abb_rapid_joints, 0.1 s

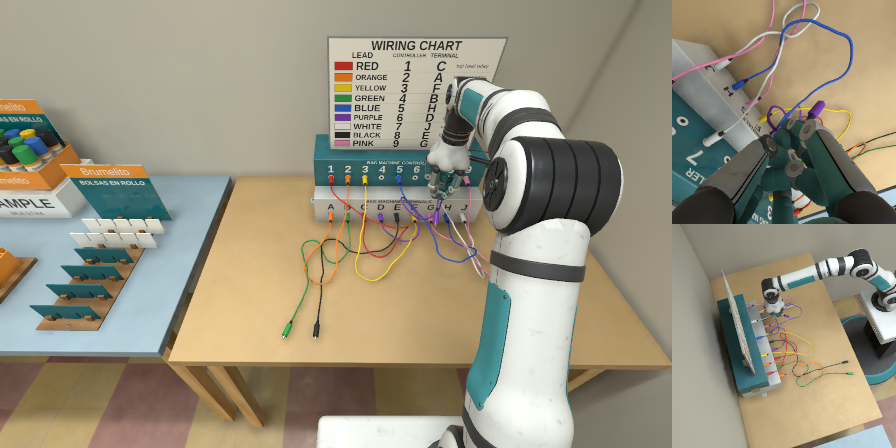R joints 8 32 73 0 78 -104, 665 -85 1034, -5 1 -100, -10 100 2, 15, tips 0 25 105, 10 -6 148, 4 10 148, 5 -11 125, 23 10 79. Torso joints 608. Base. Head 0 45. Camera 24 186 1557, 71 0 -71, 0 -100 0
MoveAbsJ [8.2,32.1,72.9,0.3,77.8,-103.9], vmax, fine, tool0;
g_MoveTo 15.0;
Set_thumb [0.0,24.7,104.8];
Set_index [9.8,-5.7,148.0];
Set_middle [4.0,9.6,147.8];
Set_ring [4.6,-10.5,125.2];
Set_little [23.5,9.6,78.9];
Set_torso [608.4];
Set_base [0.0,0.0,0.0];
Set_head [0.1,45.0];

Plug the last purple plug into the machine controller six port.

MoveAbsJ [6.0,30.8,75.3,0.5,77.3,-97.7], vmax, fine, tool0;
g_MoveTo 21.7;
Set_thumb [0.0,27.7,98.9];
Set_index [7.3,-2.2,147.0];
Set_middle [4.8,6.8,146.5];
Set_ring [12.0,-16.9,112.7];
Set_little [21.1,6.9,91.7];
